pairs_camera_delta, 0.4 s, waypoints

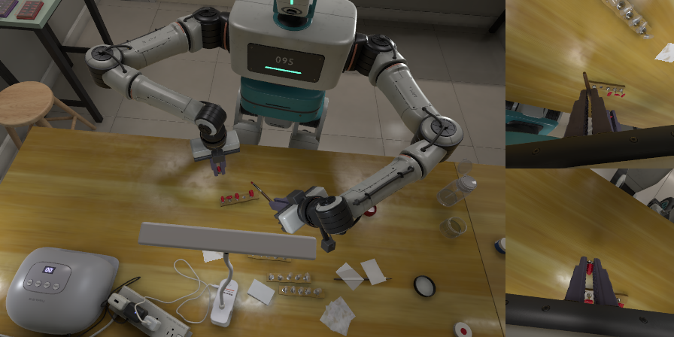R -107 7 957, -2 49 87, 96 -23 15, 12. L 65 99 846, -38 2 92, -78 52 -34, 7. Base. Camera 890, 3 -49 -87

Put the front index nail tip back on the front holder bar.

R: position x=+23 y=+10 z=-23 rotation rx=-0.6 ry=+12.5 rz=+22.2 grip=-1 | L: position x=+91 y=+27 z=+22 rotation rx=+6.6 ry=-5.6 rz=-0.1 grip=-6 | base forward=+0 left=+0 turn_left=+0.0
